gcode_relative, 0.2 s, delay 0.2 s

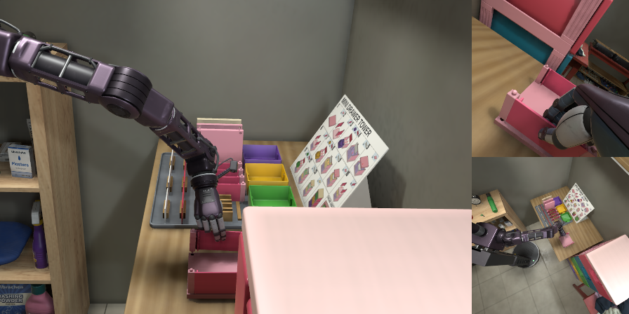R 357 -577 847, 9 -20 -98, -73 -68 7, 0, tips 13 33 105, 20 45 105, 6 43 106, -9 35 48, -18 35 44. Base. Camera -454 -1210 1525, 73 54 -42, 61 -79 5

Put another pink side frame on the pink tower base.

G91 G1 X-0.4 Y0.6 Z-2.1 A-0.5 B-0.1 C0.5 S0.0
